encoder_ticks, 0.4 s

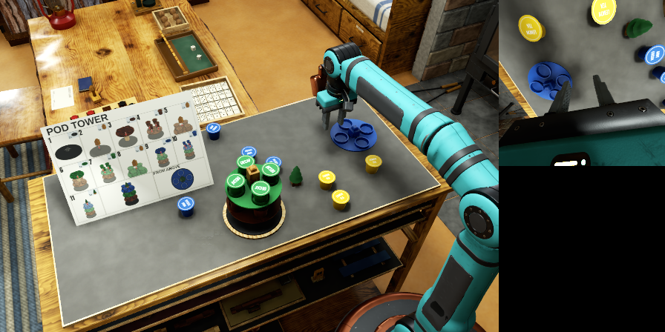R joints 7 -3 97 1 86 2, 623 -69 156, -1 1 -100, 17 99 1, 42. Camera -93 673 1097, 57 -35 -75, -55 -84 -2
2130,2016,3150,2055,3031,2075,42

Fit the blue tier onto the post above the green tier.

2250,2066,3161,2049,2966,1950,42
